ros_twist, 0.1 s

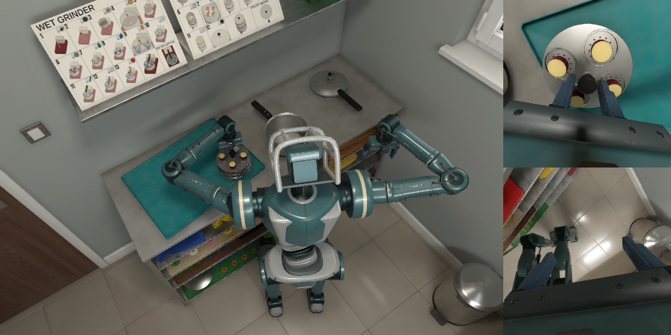R 275 -367 194, 0 0 -100, 0 -100 0, 110. L 430 261 110, 0 0 -100, -14 99 0, 38. Base. Camera -614 140 1498, 57 2 -82, -7 -100 -7

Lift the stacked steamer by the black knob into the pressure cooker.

right_twist: {linear: {x: 0.000, y: 0.000, z: 0.000}, angular: {x: 0.00, y: 0.00, z: 0.00}}
right_gripper: {position: 0.110}
left_twist: {linear: {x: 0.007, y: 0.005, z: -0.006}, angular: {x: -0.01, y: 0.00, z: 1.99}}
left_gripper: {position: 0.038}
cmd_vel: {linear: {x: 0.000, y: 0.000}, angular: {z: 0.00}}
